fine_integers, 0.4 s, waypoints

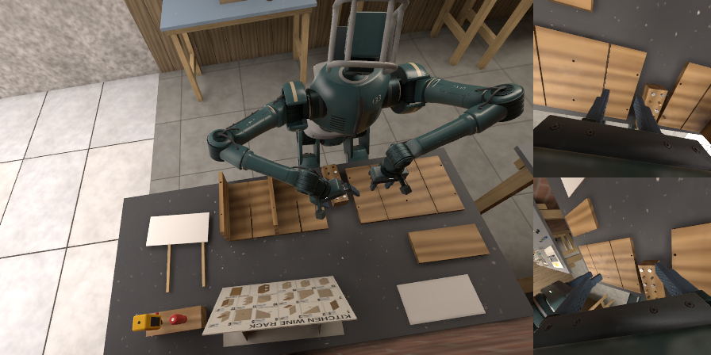R 395 -109 206, 3 62 -78, -3 -78 -62, 110. L 355 52 174, -1 0 -100, -3 -100 0, 44. Base. Camera 761 -349 1105, -49 -1 -87, 14 99 -8
39512,-10890,20568,-24731,463,-213,11000,35549,5161,17409,31408,-537,-123,4389,0,0,0

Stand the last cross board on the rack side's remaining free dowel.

39519,-10950,20551,-24725,465,-213,11000,35538,5153,17380,31415,-539,-124,4389,813,3642,1
